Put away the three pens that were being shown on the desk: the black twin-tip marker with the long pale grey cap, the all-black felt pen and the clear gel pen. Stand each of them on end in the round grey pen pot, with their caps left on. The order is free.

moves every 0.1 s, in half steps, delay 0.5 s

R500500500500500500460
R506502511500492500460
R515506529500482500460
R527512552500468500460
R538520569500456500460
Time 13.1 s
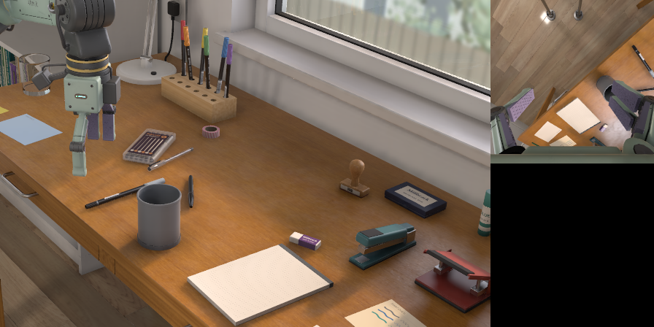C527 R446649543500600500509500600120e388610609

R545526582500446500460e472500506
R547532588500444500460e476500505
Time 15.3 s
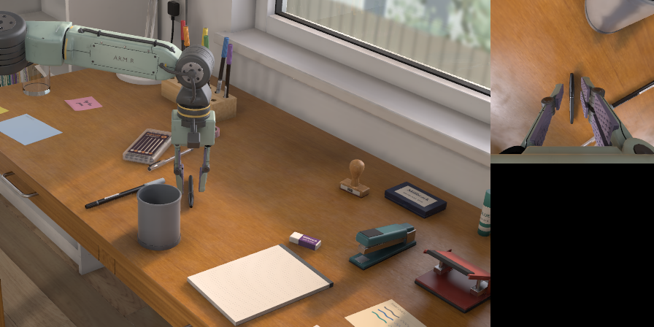C527 R482697614500600500400500493030e393628614

hold
R500520497
R500536497e501512502
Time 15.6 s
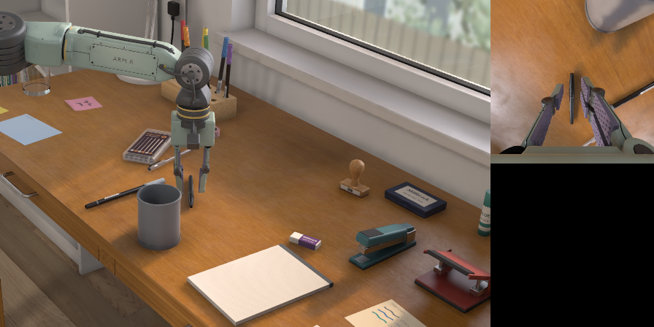C527 R483697614500600500400500494030e393628614

R500538497
R500526500
R500518500
R500510500500500500485
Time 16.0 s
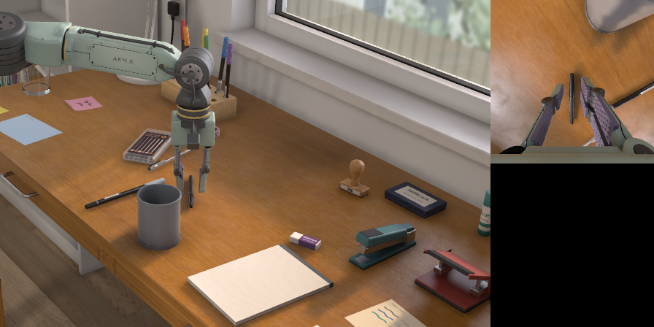C527 R483698614500600500400500494030e393629614

R500506500
R500504500500500500471
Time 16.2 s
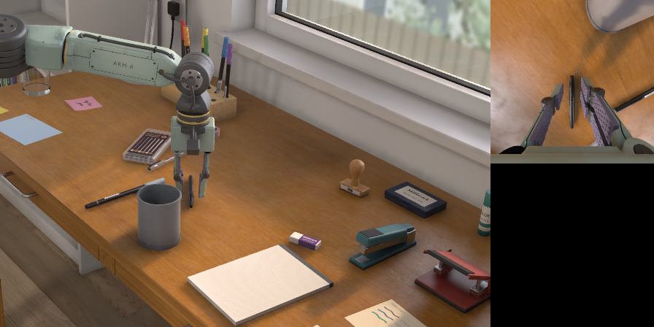C527 R483702614500600500400500494030e393630615

hold
hold
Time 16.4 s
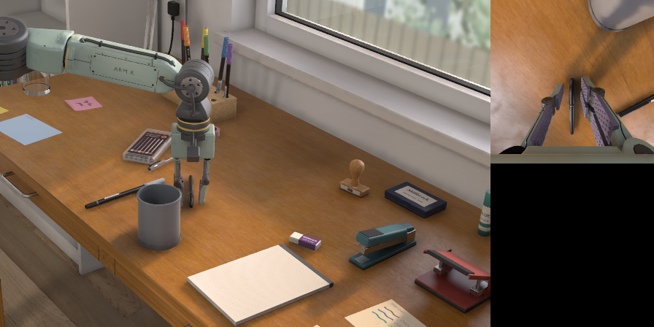C527 R483704614500600500400500494030e393632615

hold
hold
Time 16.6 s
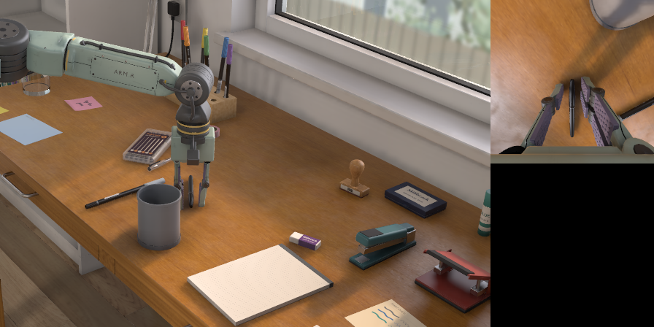C527 R483705614500600500400500494027e393632615

hold
hold
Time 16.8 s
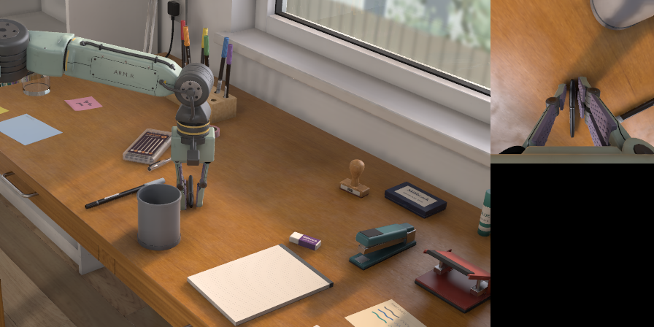C527 R483705614500600500400500494012e393632615

hold
R498482497
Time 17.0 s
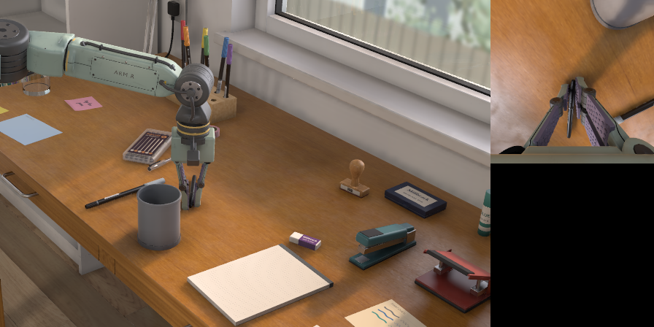C527 R483705614500600500400500494010e393632615

R497460492494498499500
R494434482476496498500e484488502
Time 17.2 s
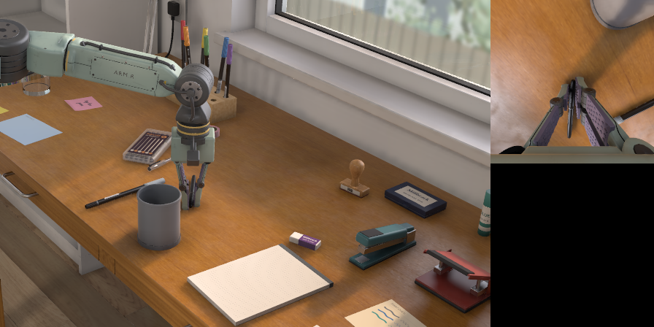C527 R483705614500600500400500494010e393632615

R490416470458494497500e479496506
R487406457446492496500e476508508
R486404448441490495500e474518509
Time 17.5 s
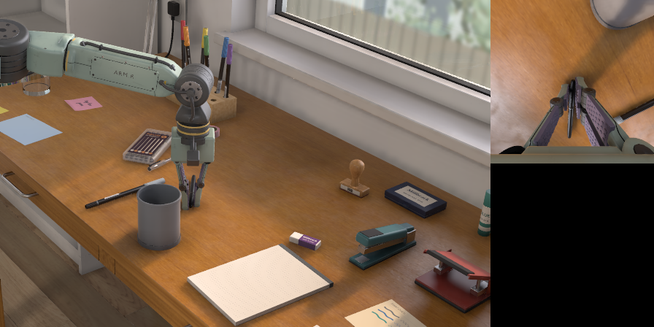C527 R483704613500600500400500494010e393631615

R483406445440492493500e473526511
R482406441438492492500e471532512
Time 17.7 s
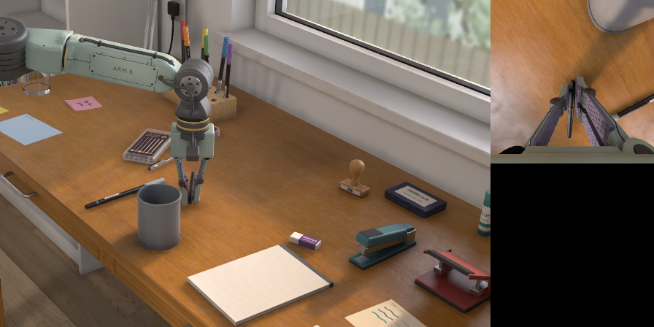C527 R482697611501600492400500492010e391630615

R482410436438492492500e466540511
R479410433437490490500e461548512
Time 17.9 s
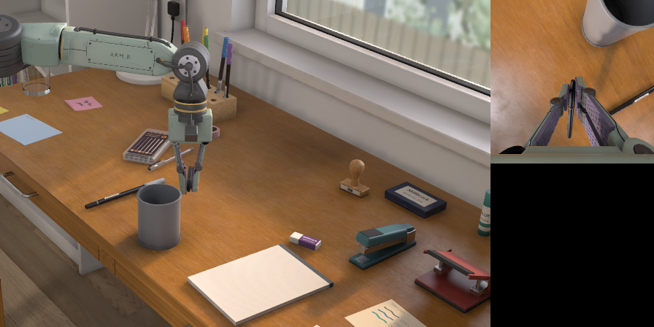C527 R481689608502598478400500490010e389630616

R477412430437492490500
R476420428439492489500
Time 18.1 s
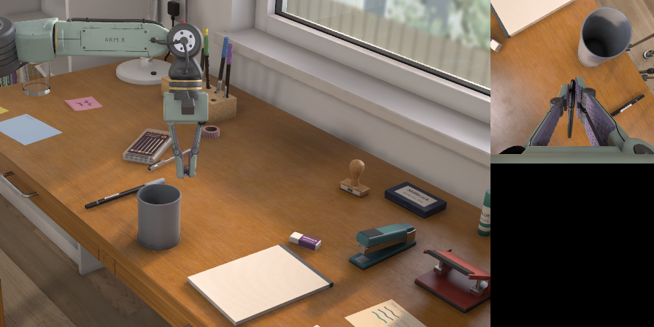C527 R479679602506590458401500486010e386633617

R479450436449492489500e470616500
R483482448461494492500e484626492
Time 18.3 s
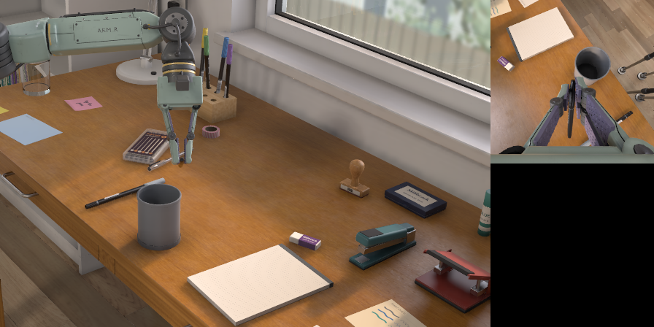C527 R477667594512575435402501482010e382636618

R490504467475498494500e492592489
R496514488489500498500e498550491
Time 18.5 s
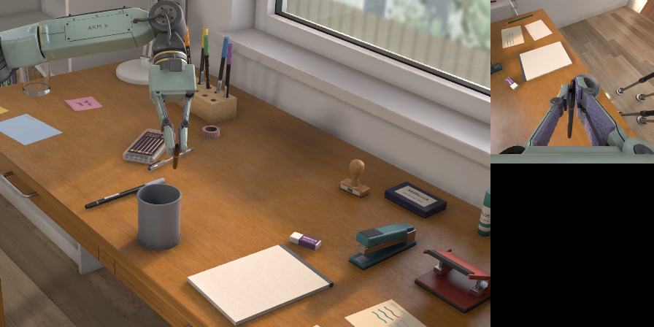C527 R474657586517558421402500479010e377642619

R499512498497500500500
hold
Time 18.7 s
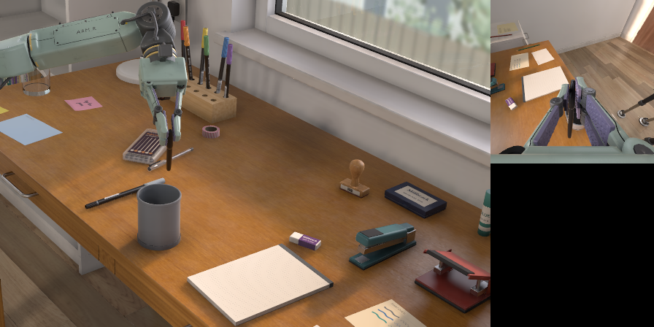C527 R473652581521545413403500476010e374653620

R500500500
hold
